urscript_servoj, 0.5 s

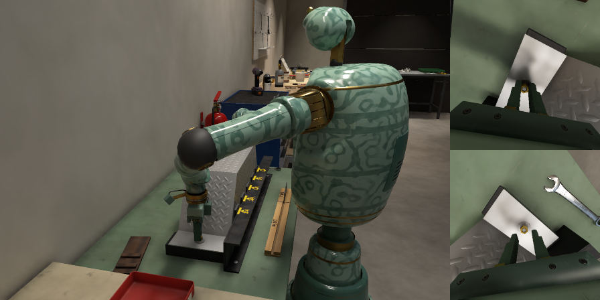R joints 59 32 -57 68 92 -108 -102, 552 -280 96, 0 -1 -100, -28 -96 1, 28. L joints 79 68 -113 116 85 -71 -74, 341 337 65, -1 1 -100, 52 -86 -1, 16. Torso joints 379. Base. Camera -282 1109 667, 53 -79 -31, -83 -56 0
servoj([1.0285, 0.5624, -0.9946, 1.1824, 1.6109, -1.8812, -1.7825]) # right
rq_move(190) # right
servoj([1.3774, 1.1917, -1.9658, 2.0241, 1.4912, -1.2408, -1.2853]) # left
rq_move(218) # left
set_torso([0.379])
set_base([0.000, 0.000, 0.0000])

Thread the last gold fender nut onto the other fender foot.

servoj([1.0292, 0.5625, -0.9947, 1.1832, 1.6114, -1.8819, -1.7812]) # right
servoj([1.3578, 1.1894, -1.9533, 2.0375, 1.4608, -1.2327, -2.4145]) # left
rq_move(255) # left
set_base([0.000, 0.000, 0.0001])
